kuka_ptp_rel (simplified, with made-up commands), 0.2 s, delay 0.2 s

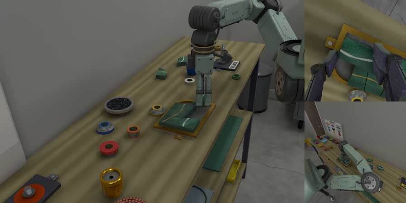R joints 60 109 -61 138 -56 94 -128, 488 77 57, 0 0 -100, -53 85 0, 59. Torso joints 588. Base. Camera 114 868 526, 51 -71 -49, -83 -56 -6

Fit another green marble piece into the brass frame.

PTP_REL {A1 -0.11, A2 -0.60, A3 -1.46, A4 0.88, A5 -1.46, A6 -0.78, A7 0.34}
GRIP(54.0)
